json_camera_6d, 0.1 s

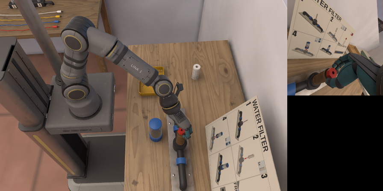R 147 132 952, 6 54 84, 59 66 -47, 34, tips 12 16 104, 18 63 105, 3 63 105. Base. Camera 1053, -6 -55 -83
{"arm": {"position": [0.147, 0.132, 0.952], "rotation": [0.805, -0.522, 0.281, 0.590, 0.658, -0.467], "gripper": 0.034, "thumb": [0.012, 0.016, 0.104], "index": [0.018, 0.063, 0.105], "middle": [0.003, 0.063, 0.105]}, "base": [0.000, 0.000, 0.000]}

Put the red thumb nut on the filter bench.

{"arm": {"position": [0.147, 0.132, 0.951], "rotation": [0.996, -0.081, -0.022, 0.056, 0.832, -0.552], "gripper": 0.034, "thumb": [0.012, 0.016, 0.104], "index": [0.018, 0.063, 0.105], "middle": [0.003, 0.063, 0.105]}, "base": [0.000, 0.000, 0.000]}
